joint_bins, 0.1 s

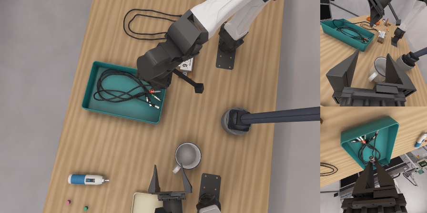R joints 45 -4 109 47 99 46, 299 -54 933, 44 22 -87, 0 97 25, 10. L joints -26 3 151 80 17 43, 224 189 946, 22 -96 -17, -96 -24 14, 75. Camera 256 123 1628, 3 -16 -99, -99 -16 -1

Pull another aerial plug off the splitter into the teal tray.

124 147 120 129 127 129 1 128 128 128 128 128 128 255
